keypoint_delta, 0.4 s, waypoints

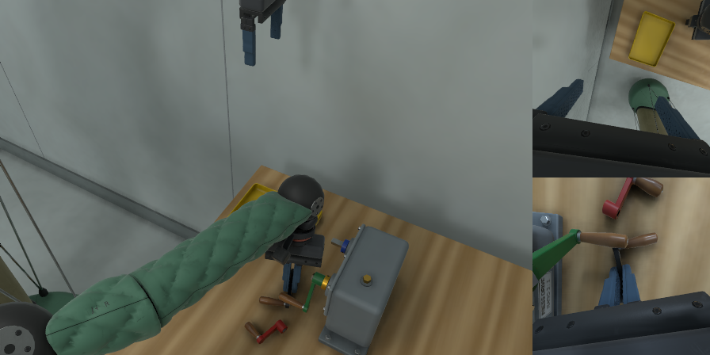R 61 802 490, -5 95 -30, -98 0 18, 6. L 0 435 814, 0 100 0, -42 0 -91, 110. Camera 821, 1 71 71, 100 -1 0

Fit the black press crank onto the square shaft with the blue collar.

R525435526485506523500506530 L500500501500500500500501500
